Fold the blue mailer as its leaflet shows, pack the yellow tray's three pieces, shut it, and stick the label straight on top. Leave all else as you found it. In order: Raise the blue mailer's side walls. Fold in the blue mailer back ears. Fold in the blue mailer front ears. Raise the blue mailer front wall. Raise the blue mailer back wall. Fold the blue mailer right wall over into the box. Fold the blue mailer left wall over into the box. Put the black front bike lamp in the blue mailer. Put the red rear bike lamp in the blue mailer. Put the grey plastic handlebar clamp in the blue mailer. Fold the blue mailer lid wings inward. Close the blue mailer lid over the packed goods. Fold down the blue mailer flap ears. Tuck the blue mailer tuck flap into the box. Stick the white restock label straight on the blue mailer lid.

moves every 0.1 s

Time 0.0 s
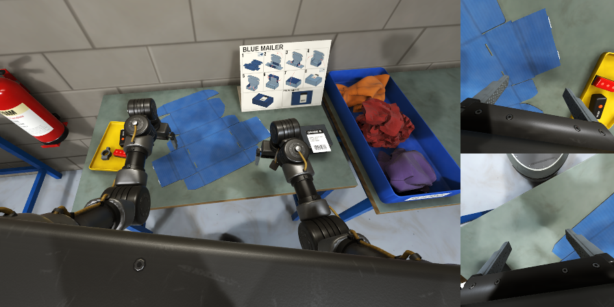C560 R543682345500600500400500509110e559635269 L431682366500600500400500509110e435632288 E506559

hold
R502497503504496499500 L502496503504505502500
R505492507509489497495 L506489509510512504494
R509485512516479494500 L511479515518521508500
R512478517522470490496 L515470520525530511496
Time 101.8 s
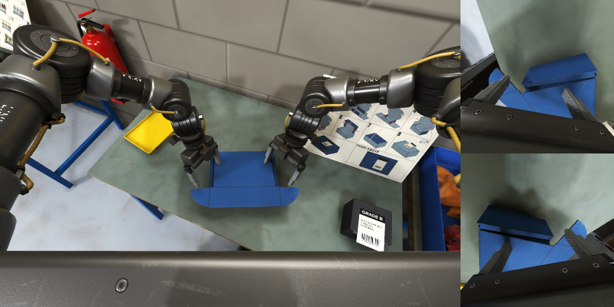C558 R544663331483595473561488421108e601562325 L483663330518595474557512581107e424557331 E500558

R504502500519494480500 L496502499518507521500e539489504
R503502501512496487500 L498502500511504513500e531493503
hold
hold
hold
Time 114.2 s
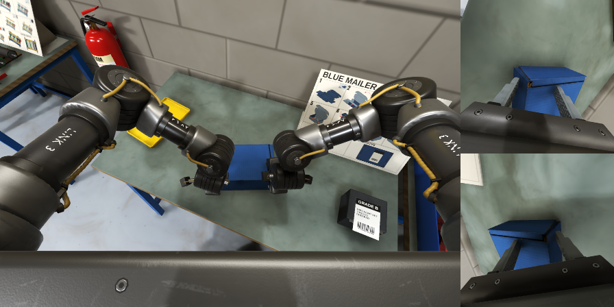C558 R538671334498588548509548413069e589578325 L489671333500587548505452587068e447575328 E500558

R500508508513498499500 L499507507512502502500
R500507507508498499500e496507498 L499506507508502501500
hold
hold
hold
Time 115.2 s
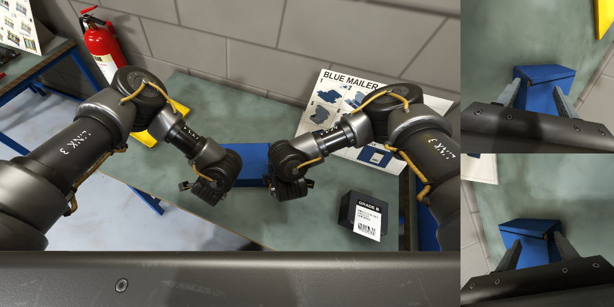C558 R538667333498582557511557418066e586579324 L489667332500582557507443582066e455572327 E500558

R509468518477504500472e530449506 L487469517477496499472e445451516
R509469528468505500500e533447503 L485469528468495498500e432453512
R508471531464505501490e521455502 L487471531464495497486e444462504
R507475527468504501500 L490475526468496497500
R505479519475503501500 L493480519475497498500
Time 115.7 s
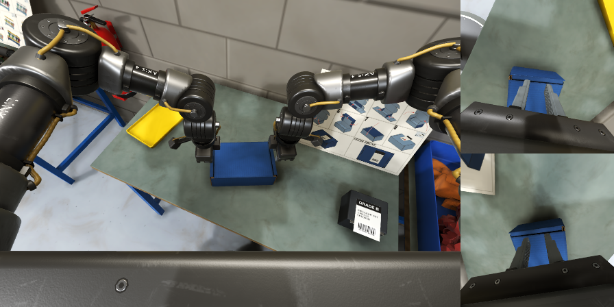C558 R543653345501599512504512401030e597558326 L482653343499599512499488599030e431552331 E500558

R503489508486502501500 L496489509486498499500
L498495503
R501500499
hold
hold
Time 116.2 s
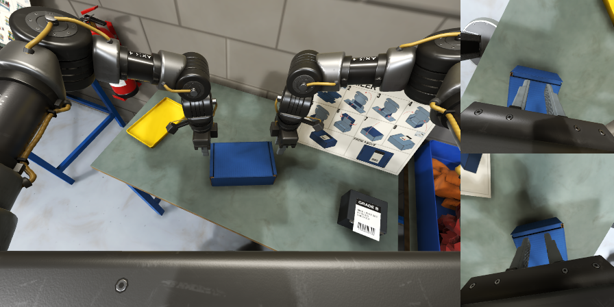C558 R544650348500600500503500400030e595556328 L481650346500600500498500600030e430551331 E500558

B499500496
B496500484
B492500467
R502500498 L503499499 B489501451
L504499498 B486501440
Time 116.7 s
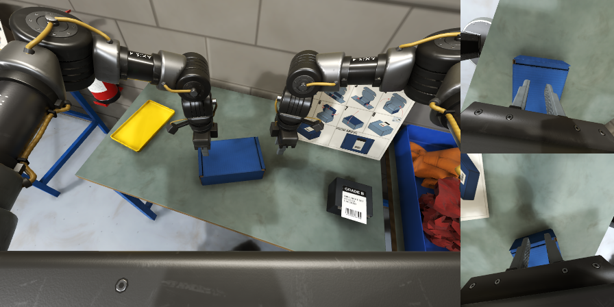C558 R544650348500600500502500400030e593556330 L482650346500600500497500600030e428551330 E500558

R503500498 L504499498500501500500 B484501435
B484501435
R499499499 B486501439
B488501448
L498501501 B491500462
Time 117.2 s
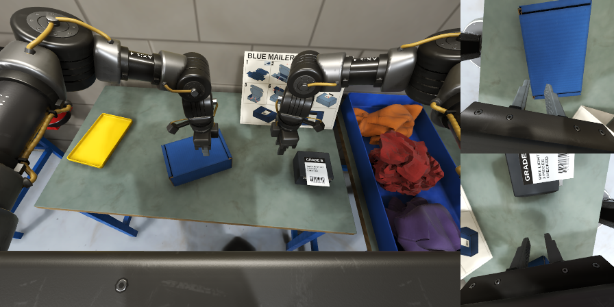C558 R544650348500600500502500400030e593556330 L482650346500600500498500600030e428551331 E500558

R499500501 B494500478
R498500501 L498501501
R496500502 L496501501
L497500500
L499500500
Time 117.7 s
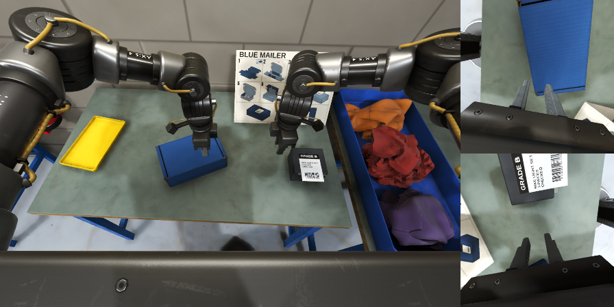C558 R544650348500600500503500400030e595556327 L481650346500600500498500600030e430551331 E500558

hold
R502500499
hold
hold
hold
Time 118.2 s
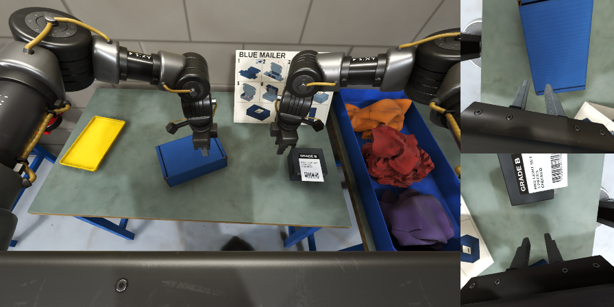C558 R544650348500600500503500400030e595556328 L481650346500600500498500600030e430551331 E500558

hold
hold
R508501493510497504500 L495499500500499500500
R515502485520495508500 L489499500500497500500
R520502478528493512500 L481499499500495500500
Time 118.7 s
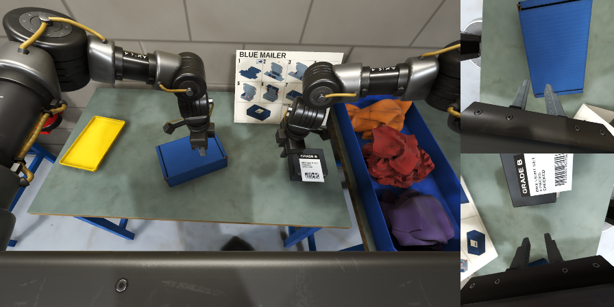C558 R548650344493598517507518402030e604557324 L479650346500600500496500600030e428551331 E500558

R521501475531493513497 L477499498500493500500
R518499478528494511500 L476499499500493500500
R514499484522496508500 L478499500500494500500
R510500488518497506500 L479500500500495500500
R509501489517497505500 L480500500500495500503
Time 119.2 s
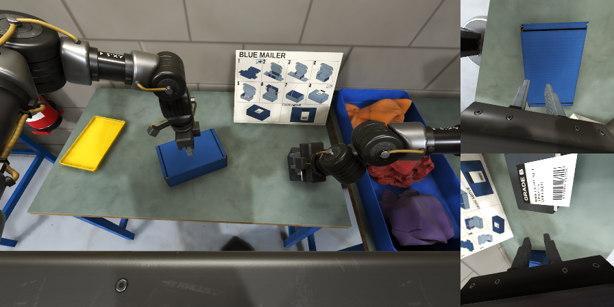C558 R555651335475581553509556418027e633571301 L467649346501600500485500599030e417551329 E500558

R510501489517497505500 L482499500500495500500
R513500489517497505500e530542428 L483498499500495501500
R514500490517498504500e520539434 L484499499500495501500
R514500491517498504500 L483500500500495500500
R513501490520498505497 L479500501500494500500
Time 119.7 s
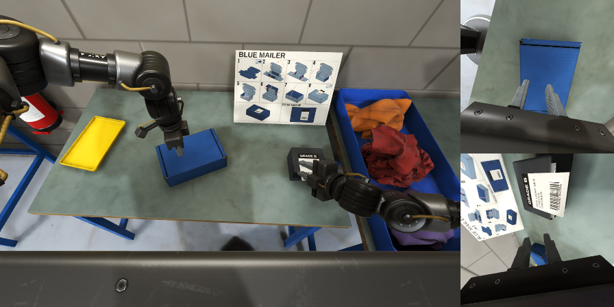C558 R560651330467562571507577436027e646589271 L458649346500600500476500597033e409551328 E500558

R516503486527497506497 L471500500500492500500e477496493
R522506480533499506500 L466499500500491500500
R527512475536501505500 L467498499500491500500
R525517473533504503500 L472498499500492500500
R519523477525505501500 L478499500500494500500
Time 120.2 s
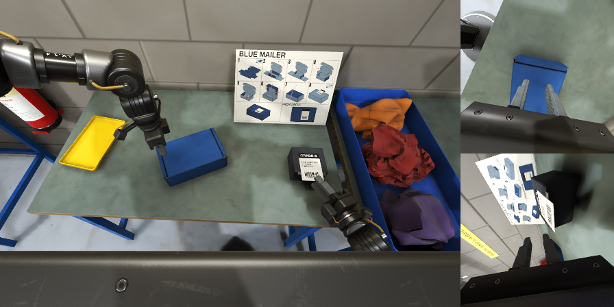C558 R572656319466517592500598482024e644603250 L443648346500600500463500593033e397549323 E500558

R511522484516506500500e475532475 L485500501500496500500
R505514493e483519483 L492500500
hold
hold
L501500500
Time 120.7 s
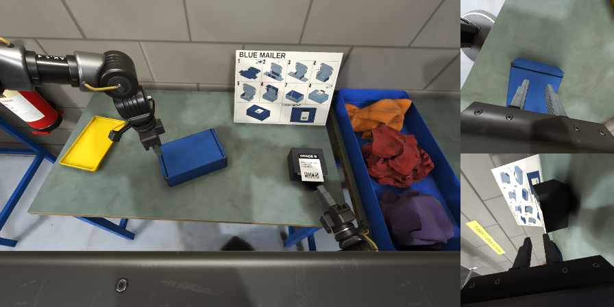C558 R575661316470508595499600491024e637612243 L441648346500600500460500592033e393549321 E500558

R499500500
hold
hold
R499500500
hold
R499500500
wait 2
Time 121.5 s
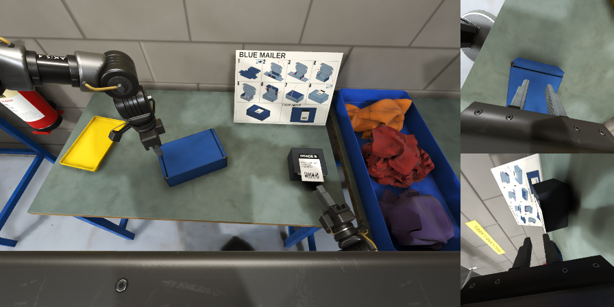C558 R574661316469508595499600491024e637613243 L441648346500600500460500592033e394549321 E500558

R500507508504500499500e492509498
R500513516507500499500e484517498
R501513521506500500500e483517502
R501509522504501500500
R501505522
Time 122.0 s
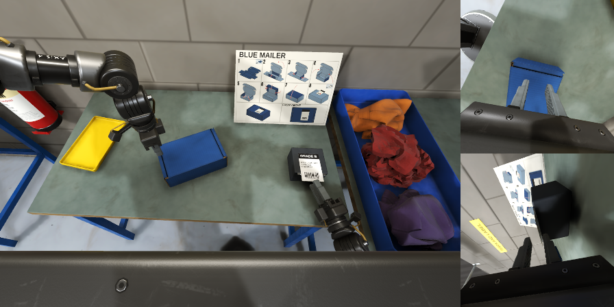C558 R574666324470500595500600500024e631618243 L441648346500600500460500592033e394549321 E500558

R501502520
R501500513500500500500
L500500500
hold
R500500499500500500476
hold
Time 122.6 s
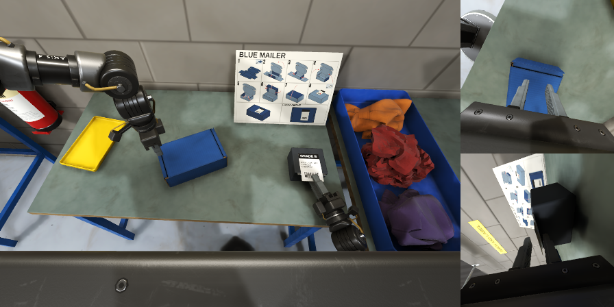C558 R574666329470500595500600500024e630619246 L441648346500600500460500592033e394549321 E500558

R500500500
hold
R500497500
R500495500
R500491499
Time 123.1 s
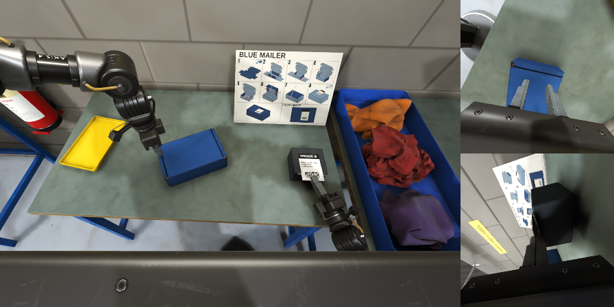C558 R574666329470500595500600500000e631619246 L441648346500600500460500592033e394549321 E500558

R500487494499500500500
R499483488497500500500
R499479484496500500500
R499476484496500500500
R499477486496500500500
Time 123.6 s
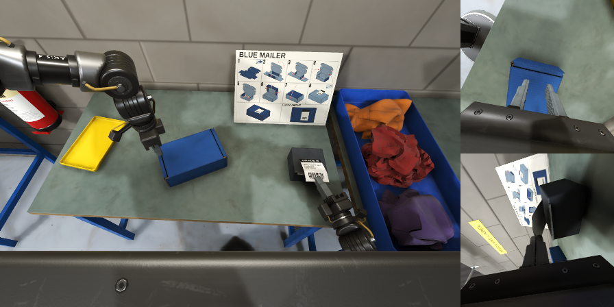C558 R574657323470505595500600495000e637612244 L441648346500600500460500592033e394549321 E500558

R499480489496500500500
R500488493
R500495497
hold
hold
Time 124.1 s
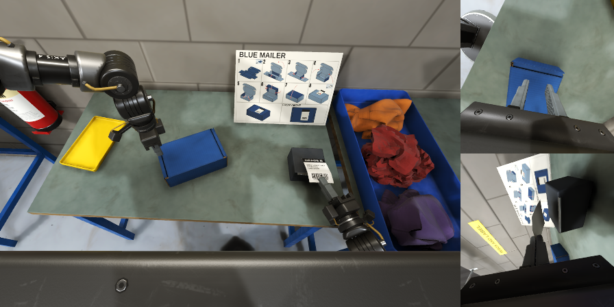C558 R574651320470509595500600491000e641608242 L441648346500600500461500592033e394549321 E500558

R488499503500498501500
R474499506500496500500e492509511
R456498510499494500500
R442498513498493499500
R433498514498492500500
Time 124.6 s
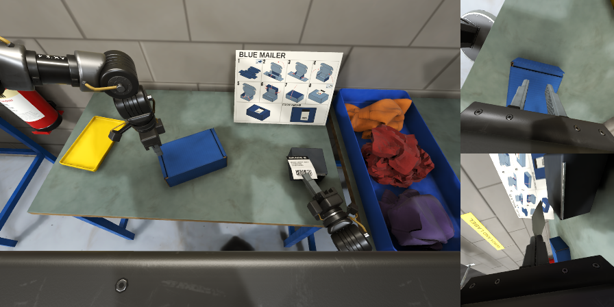C558 R558651324464510593501599490000e635614247 L441648346500600500460500592033e394549321 E500558

R431497515499491500500e468524526
R431497515499490500500e466522529
R432497515499490499500e464520529
R433499516499491500500e462519529
R435499518498492500500e460516531
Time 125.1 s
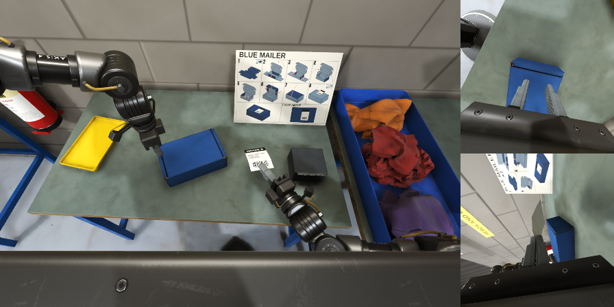C558 R524650331450511586503599489000e617626261 L441648346500600500460500592033e394549321 E500558

R437500521498492499500e459512532
R437501523498492499500e458508533
R439502524498493499500e458505533
R439502524497493499500
R440502524497492499500
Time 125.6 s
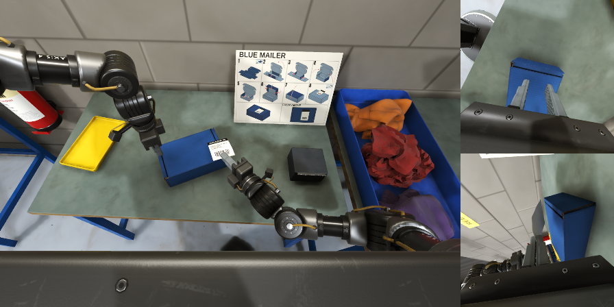C558 R492650343439514578505599486000e595630277 L441648346500600500460500592033e394549321 E500558

R443502524498493500500 L502500501
R453508519498494500500 L510501507
R466515513498496500500 L520503514
R484521506499497500500 L535505525
R496522500 L546507532
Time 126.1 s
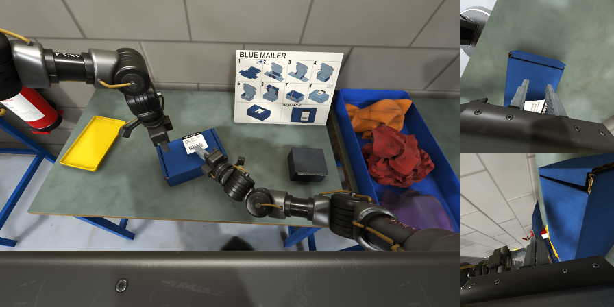C558 R472655351432516572507599484000e578630285 L448650351500600500460500592033e402551325 E500558

R503521495 L550509534
R504518493 L545511531e556510514
R503511495e500501498 L528516520500500500500e540511507
L512521509
L502516502
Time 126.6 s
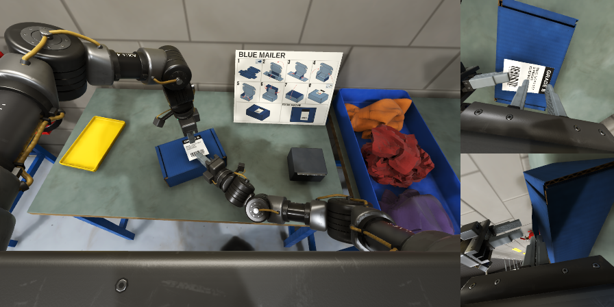C558 R472662349432516572507599484000e576631283 L465657364500600499461501592033e424557330 E500558

hold
L500501500
hold
hold
hold
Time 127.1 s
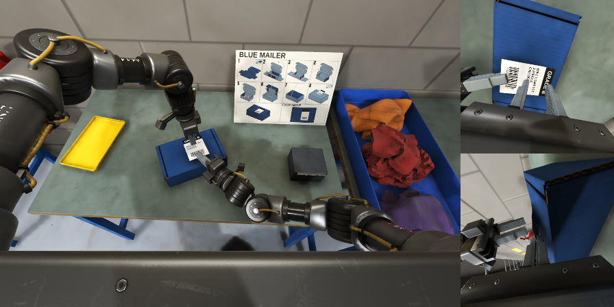C558 R472662349432516572507599484000e576631283 L465659364500600500461500592033e425558330 E500558

L499508500
L500515500
L500519499
L500518500
L500514500
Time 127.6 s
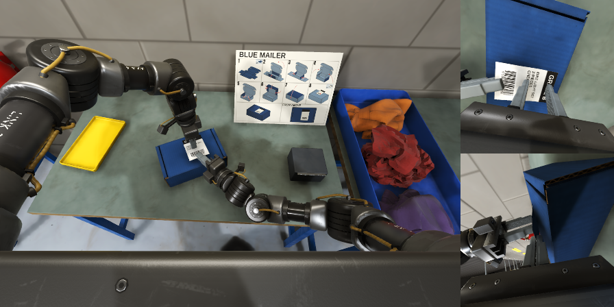C558 R472663349432516572507598484000e576631283 L465665364500600499461500592034e426563330 E500558

L500510500
hold
R499495500501500501513 L499508500
R499494500
R499493499
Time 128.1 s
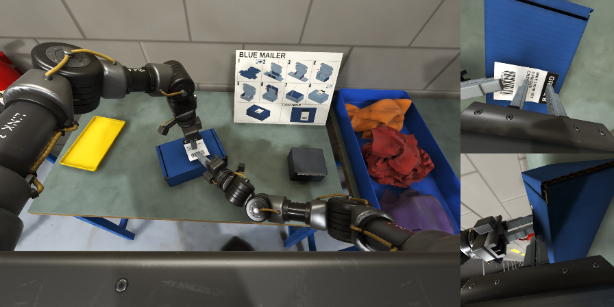C558 R472663349433518572508598483001e577631283 L466666364501600498461502592034e427564330 E500558

R501493495
R506499489
R507500486
R509499485500500500506 L500502501
R515495485 L500495501
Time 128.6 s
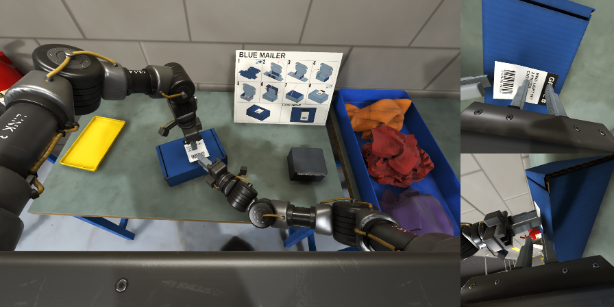C558 R474661344432516572507598484019e580632281 L465667364500600500461500592033e427565330 E500558

R521489483500500500507 L500488499
R528484480 L504485491
R531481478500500500504 L509488480
R527484481 L512494473
R519488486 L512499472e497498500
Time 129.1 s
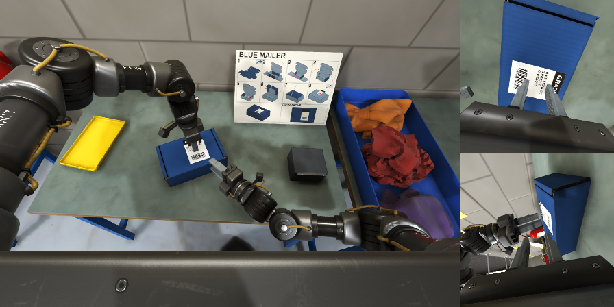C558 R487653335432517572508598484030e595631276 L468662357500600500461500592033e423562330 E500558

R510494493 L508506480
L504511491
L501514497
L500513499
L500508499
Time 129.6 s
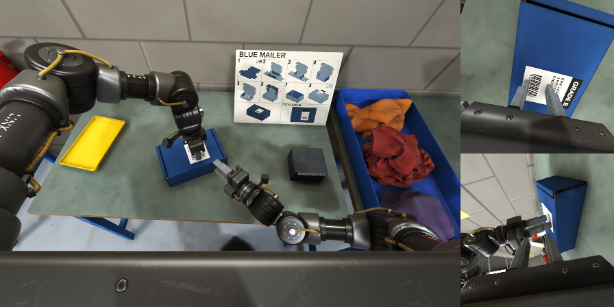C558 R490652333432517572507598484030e599630274 L471667352500600500461500592033e424564329 E500558

L500502500
L500494500
L499485500
L494476498
L486473494
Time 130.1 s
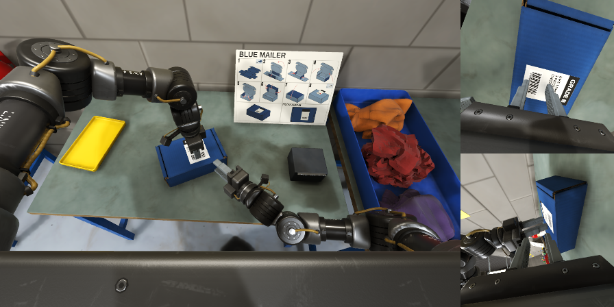C558 R490652332432517572507598484030e598630274 L470662351500600500460500592033e422561329 E500558

L474470490
L463469487e459474492
L456468484e454473489
L456469483e454474485
L457469483
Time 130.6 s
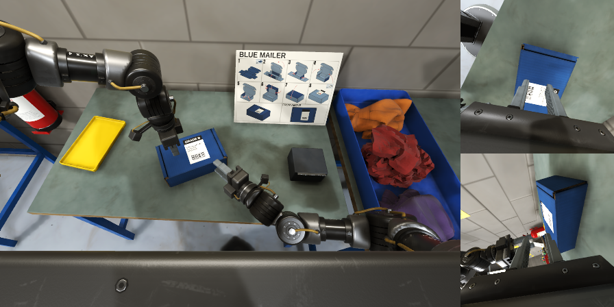C558 R490652333432517572507598484030e599630274 L453647345500600500460500592033e403549325 E500558

L459470485
L468477487
L477483491
L488491496
L496497499
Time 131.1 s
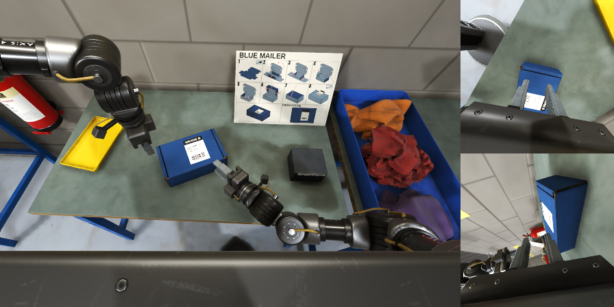C558 R490652333432517572507598484030e599630274 L438637340500600500460500592033e388542317 E500558

hold
hold
hold
hold
hold
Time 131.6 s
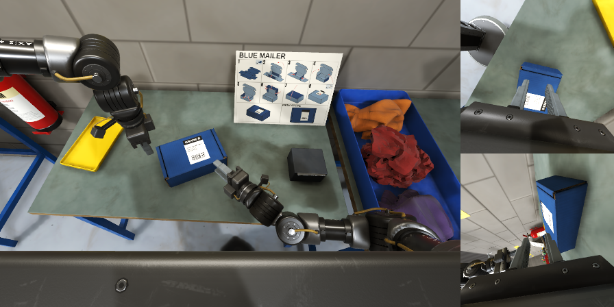C558 R490652333432517572507598484030e598630274 L438636339500600500461500592033e388542317 E500558

hold
hold
hold
hold
hold
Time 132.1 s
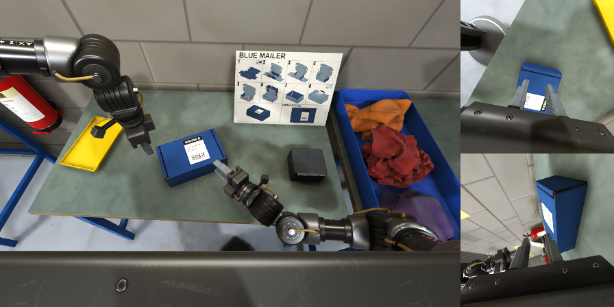C558 R490652333432517572507598484030e598630274 L438637339500600500460500592033e387542317 E500558

done
